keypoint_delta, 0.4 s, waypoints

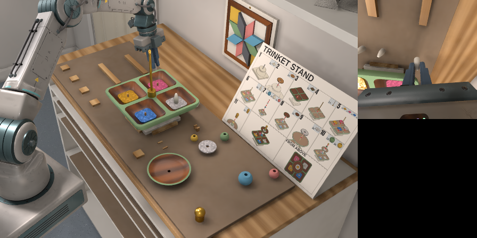R -90 888 1354, 16 98 -13, 67 0 75, 11. Base. Camera 995, 0 65 76, 100 0 0

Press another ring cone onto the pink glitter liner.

R485437430521501517497501506 B500500500
